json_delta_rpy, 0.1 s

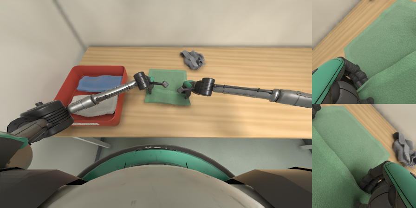R 464 -181 820, -1 0 -100, 99 13 -1, 25, tips 15 25 125, 21 65 126, 4 66 125, -12 66 121, -28 72 110. L 500 32 820, 1 0 -100, -99 13 -1, 24, tips 15 -25 125, 21 -65 126, 4 -64 126, -13 -64 122, -27 -68 109. Base. Head 0 57. Camera 93 0 1355, 49 0 -87, 0 -100 0

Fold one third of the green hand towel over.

{"right": {"position": {"x": -1.2, "y": -0.1, "z": -0.2}, "grip": 0.17, "thumb": {"thumb_x": 0.0, "thumb_y": 1.2, "thumb_z": 0.0}, "index": {"index_x": 0.0, "index_y": -1.8, "index_z": 0.0}, "middle": {"middle_x": 0.0, "middle_y": -1.5, "middle_z": 0.0}, "ring": {"ring_x": 0.0, "ring_y": -1.5, "ring_z": 0.0}, "little": {"little_x": 0.0, "little_y": -1.8, "little_z": 0.0}}, "left": {"position": {"x": -1.3, "y": 0.2, "z": 0.0}, "grip": 0.15, "thumb": {"thumb_x": -0.4, "thumb_y": -1.3, "thumb_z": 0.0}, "index": {"index_x": 0.0, "index_y": 1.5, "index_z": 0.0}, "middle": {"middle_x": 0.0, "middle_y": 1.8, "middle_z": 0.0}, "ring": {"ring_x": 0.0, "ring_y": 1.8, "ring_z": 0.0}, "little": {"little_x": 0.0, "little_y": 1.5, "little_z": 0.0}}}
